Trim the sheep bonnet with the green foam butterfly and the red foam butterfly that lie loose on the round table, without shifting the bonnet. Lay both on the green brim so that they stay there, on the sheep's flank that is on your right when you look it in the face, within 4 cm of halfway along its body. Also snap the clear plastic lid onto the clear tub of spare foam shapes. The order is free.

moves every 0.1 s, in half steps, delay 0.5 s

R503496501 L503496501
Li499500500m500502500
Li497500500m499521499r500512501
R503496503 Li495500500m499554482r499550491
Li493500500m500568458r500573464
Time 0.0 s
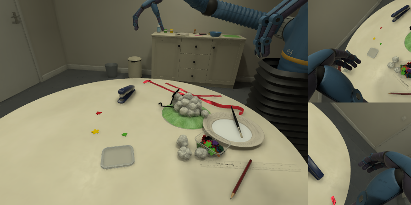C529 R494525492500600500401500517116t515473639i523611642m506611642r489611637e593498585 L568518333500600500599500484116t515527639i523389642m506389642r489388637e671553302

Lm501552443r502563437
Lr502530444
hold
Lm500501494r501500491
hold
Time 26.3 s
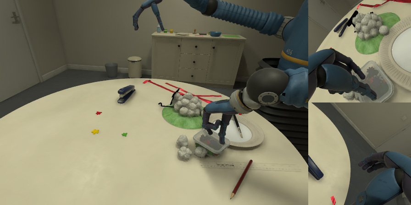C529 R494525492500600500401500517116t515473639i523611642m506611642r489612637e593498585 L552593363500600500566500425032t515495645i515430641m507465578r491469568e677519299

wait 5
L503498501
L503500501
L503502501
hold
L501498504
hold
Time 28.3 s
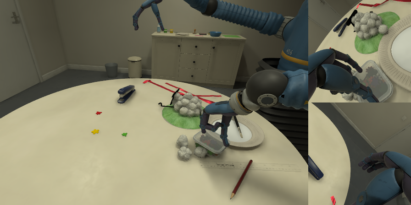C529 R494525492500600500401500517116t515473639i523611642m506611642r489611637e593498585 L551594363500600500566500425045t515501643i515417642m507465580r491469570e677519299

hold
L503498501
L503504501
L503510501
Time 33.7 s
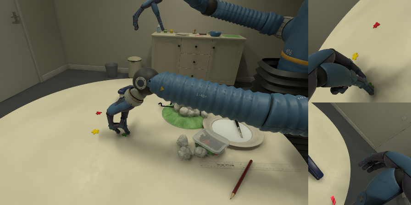C529 R494525492500600500401500517116t515473639i523611642m506611642r489611637e593498585 L472605382502600500599498488008t517476644i515441642m506465581r491469571e609555334

hold
L503496501
L503498501
Lm500500501
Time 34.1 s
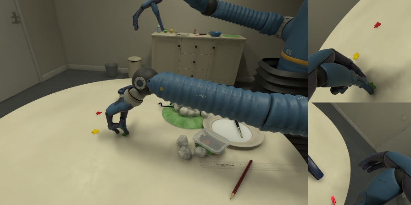C529 R494525492500600500401500517116t515473639i523611642m506611642r489611637e593498585 L471605382502600500599498488007t517474644i515441642m506465581r491469571e609555334

hold
hold
L503496501t498503499
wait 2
L503496501
Lt498503498
Lt498504498
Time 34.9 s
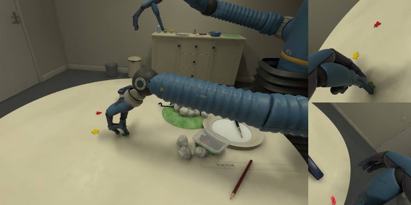C529 R494525492500600500401500517116t515473639i523611642m506611642r489611637e593498585 L471605382502600500599498488007t517474644i515441642m506465581r491469571e609555334

Lm500500501
Lt498506498
hold
Lt497507498m500501502
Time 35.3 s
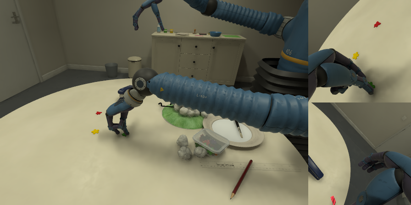C529 R494525492500600500401500517116t515473639i523611642m506611642r489611637e593498585 L471605382502600500599498488007t516474644i515441642m506465581r491469571e609555334

hold
Lt497508498
hold
L503496501t497508498
Lm499500501
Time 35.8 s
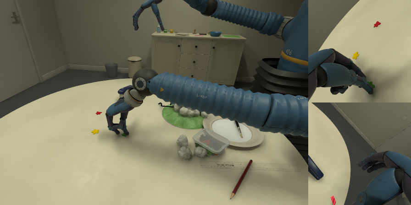C529 R494525492500600500401500517116t515473639i523611642m506611642r489611637e593498585 L472605382502600500599498488006t516473644i515441642m506464581r491469571e609555334

hold
Lt498507497
hold
L503496501t499506497
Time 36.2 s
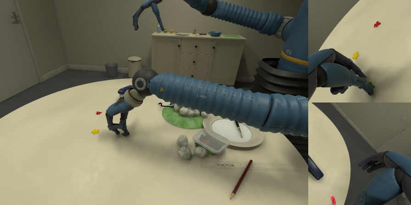C529 R494525492500600500401500517116t515473639i523611642m506611642r489611637e593498585 L472605382502600500599498488008t515475644i515441642m506465582r491469571e609555334

Lm499500501
Lt501504498i501500500
Lt501503498
hold
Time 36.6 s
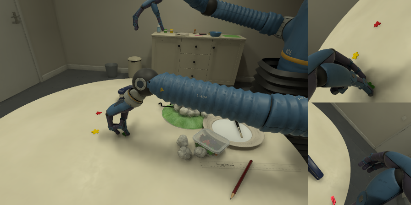C529 R494525492500600500401500517116t515473639i523611642m506611642r489611637e593498585 L472605382502600500599498488008t514476644i515441642m505465582r491469571e609555334

Lm500500501
L501490502499496503500
L501484502499492503500
L500484506500484500500
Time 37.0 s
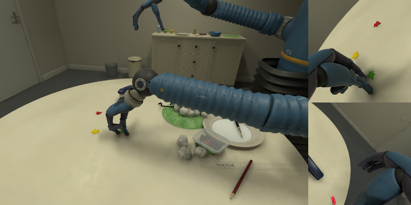C529 R494525492500600500401500517116t515473639i523611642m506611642r489611637e593498585 L472605381502600500599498488006t516473644i516440642m505465582r491469571e609555334

L498490507500474500500
L496496508500468500500t499506499
L494496508499466503500
L495494510499466503500
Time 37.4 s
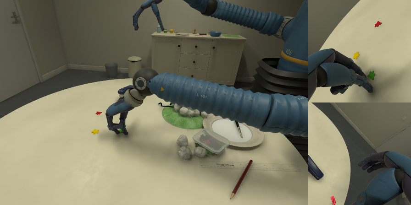C529 R494525492500600500401500517116t515473639i523611642m506611642r489611637e593498585 L471605381501600500600499490003t517470644i516440642m505465583r491469571e609555333

L495494510498466501500e476502525
L496496508498466501500
L496494508498466501500t499505500
L498498507498472501500t498505500
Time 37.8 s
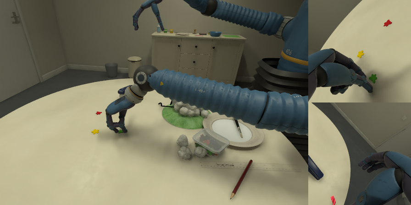C529 R494525492500600500401500517116t515473639i523611642m506611642r489612637e593498585 L470604383501600500599499513004t517471644i516440642m505465583r491469571e607555336

L498496507498478501500
L499498504498484501500
L499500504
L501500502500498500500
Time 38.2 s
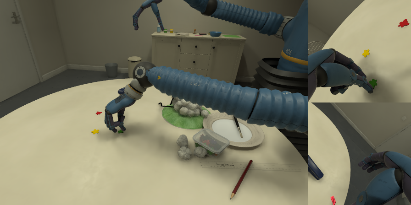C529 R494525492500600500401500517116t515473639i523611642m506611642r489612637e593497585 L469604384500600500594500535004t517472644i516440643m505465583r491469571e604555338

hold
hold
L501496502
L499496503
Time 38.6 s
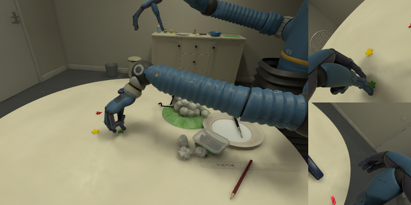C529 R494525492500600500401500517116t515473639i523611642m506611642r489611637e593498585 L468604385500600500588500548008t515476644i516440642m505465583r491469571e602556341

L499496503
hold
hold
hold
hold
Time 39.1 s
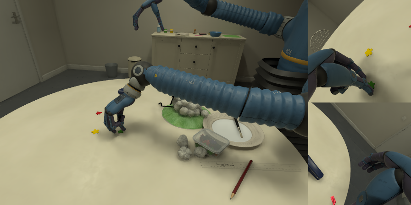C529 R494525492500600500401500517116t515473639i523611642m506611642r489612637e593498585 L468605385500600500587500548008t515476644i516440642m505465583r491469571e601556342

L500496500
hold
hold
hold
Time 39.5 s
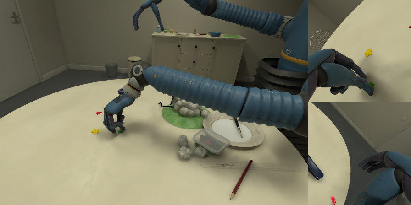C529 R494525492500600500401500517116t515473639i523611642m506611642r489611637e593498585 L467605385500600500588500548008t515476644i516440643m505465583r491469571e601557342

L503496501
hold
L503496503
hold
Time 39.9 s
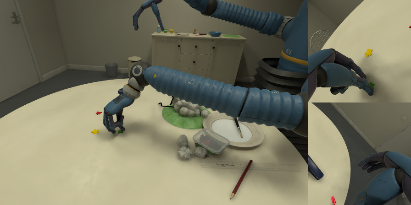C529 R494525492500600500401500517116t515473639i523611642m506611642r489611637e593498585 L467605385500600500588500548008t515476644i516440643m505465583r491469571e601557343

L503496501
hold
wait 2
L505496503
hold
